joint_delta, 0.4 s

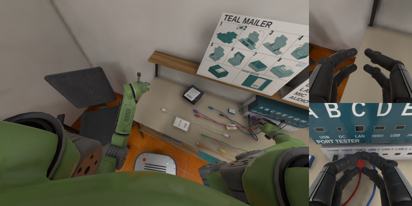R joints 67 2 66 11 71 -60 31, 460 -695 58, 79 -25 -56, -30 -95 0, 0, tips 18 -3 145, 18 6 146, -18 9 148, -18 -9 148. L joints -6 -28 58 90 151 85 -110, 584 156 162, 74 -2 -67, -2 -100 1, 13, tips 18 15 146, 18 -14 147, -18 -14 147, -18 14 147. Torso joints 701. Base. Camera 99 8 733, 52 7 -85, 13 -99 0

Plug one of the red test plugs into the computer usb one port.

R494519484496498508499500t500529482i500456468m500456466r500545466 L499502500498499500501499t500500501i500500500m500500500r500500500 B500500500
